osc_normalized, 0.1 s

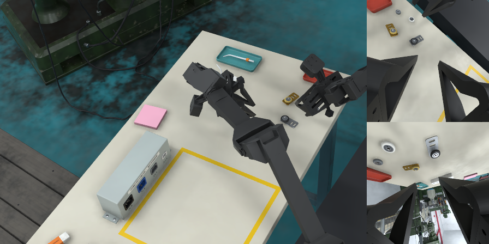R 353 55 95, 73 -10 -67, 13 99 -1, 39. L 448 171 111, -58 -37 -73, -56 82 3, 37. Camera -187 1077 1352, 46 -47 -75, -80 -59 -13

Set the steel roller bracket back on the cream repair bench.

[-0.004, -0.007, 0.004, 0.000, 0.000, 0.000, -0.17, 0.000, 0.000, 0.000, 0.000, 0.000, 0.000, -0.11]
